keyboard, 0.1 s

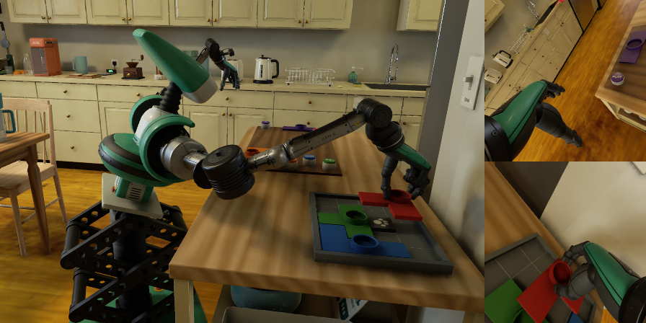R 377 334 791, 1 100 0, 98 -1 19, 46, tips 15 14 124, 24 76 125, 6 75 126, -10 43 56, -22 42 51. L -56 226 1821, 0 100 0, -66 0 -75, 96, tips 15 12 123, 21 -106 124, 4 -106 125, -12 -107 122, -28 -104 102. Base. Camera 1284, 1 32 95, 100 -2 0

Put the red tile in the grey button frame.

R> d2 f1 s20 x15
